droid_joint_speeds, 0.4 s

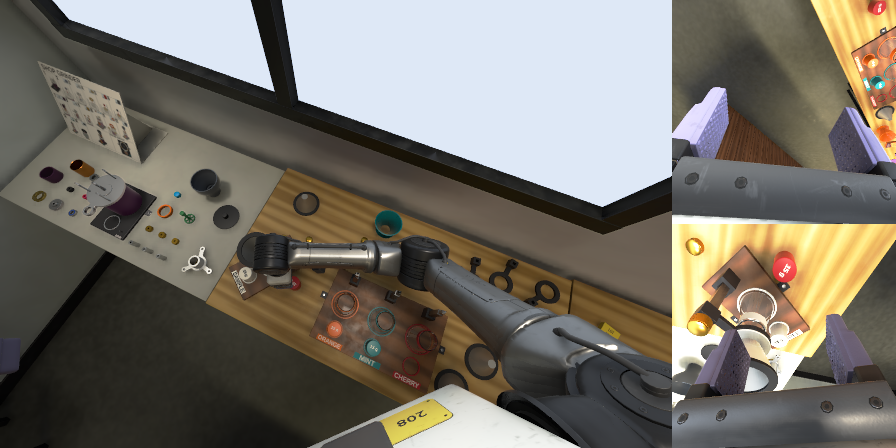R joints 36 5 -69 92 36 -98 -4, 390 65 253, 1 2 -100, -97 25 0, 71. L joints 9 90 11 133 104 -105 45, 314 410 622, 0 0 -100, 0 -100 0, 94. Torso joints 639. Base. Head -20 69. Camera 213 -19 962, 34 -12 -93, -34 -94 0

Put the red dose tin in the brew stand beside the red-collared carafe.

[-0.22, 0.06, -0.03, -0.35, -0.15, 0.74, -0.21, 0.25, 0.00, 0.01, 0.00, 0.00, 0.00, 0.01, 0.00, 0.00, 0.000, 0.000, 0.000, 0.000, 0.00, 0.00]
